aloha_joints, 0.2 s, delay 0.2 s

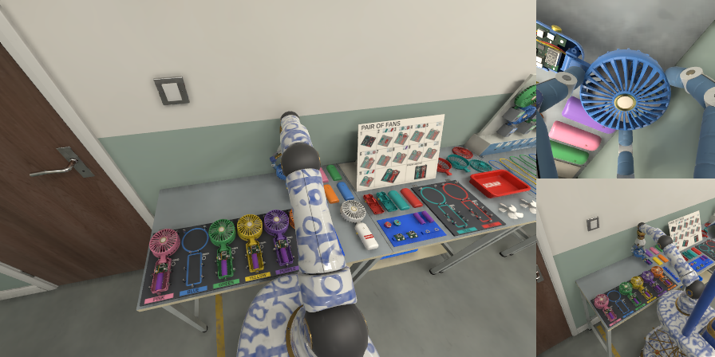R joints 2 61 -15 49 13 70 -15, 699 -93 66, 1 -2 -100, 100 3 1, 90, tips 0 -54 146, 45 26 146, -45 26 147. Torso joints 503. Base. Camera 41 134 730, 67 -14 -73, -20 -98 0
[0.031, 1.062, -0.267, 0.863, 0.229, 1.216, -0.267, 0.63, 0.000, -0.054, 0.146, 0.045, 0.026, 0.146, -0.045, 0.026, 0.147, 0.503, 0.000, 0.000, 0.000]

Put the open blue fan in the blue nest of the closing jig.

[-0.121, 0.850, -0.309, 1.153, 0.240, 1.150, -0.202, 0.53, 0.000, -0.037, 0.145, 0.023, 0.014, 0.143, -0.023, 0.014, 0.143, 0.503, 0.000, 0.000, 0.000]
